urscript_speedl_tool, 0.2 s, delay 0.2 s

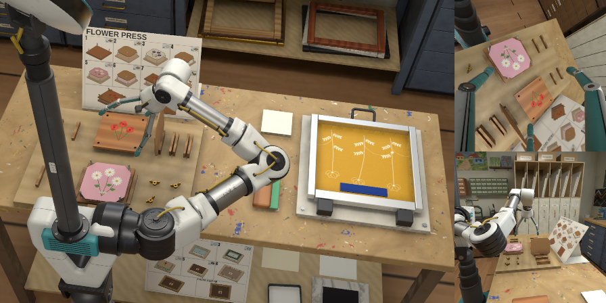R -228 1482 1264, -51 86 5, -33 -25 91, 175, tips 0 -96 200, 83 48 200, -83 48 200. Base. Camera 1695, 4 78 62, 100 -6 0

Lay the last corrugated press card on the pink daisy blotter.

speedl(in_tool([-0.145, 0.077, -0.082, -0.38, 0.61, 0.02]), a=5)
rq_move(0)
set_thumb([0.000, 0.000, 0.000])
set_index([0.000, 0.000, 0.000])
set_middle([0.000, 0.000, 0.000])
set_base([0.000, 0.000, 0.00])
